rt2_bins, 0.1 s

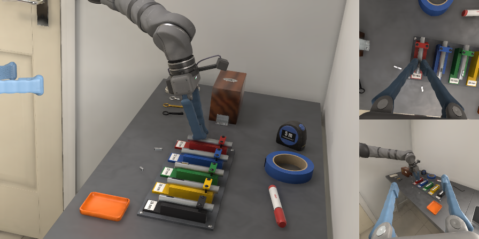R 441 -169 264, 68 73 -7, 73 -67 15, 124. L 726 160 52, 33 0 -94, 0 -100 0, 8. Camera 886 -983 620, -17 89 -42, 97 22 8

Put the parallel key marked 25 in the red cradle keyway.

0 128 128 128 128 128 128 0 128 128 128 128 128 128 236
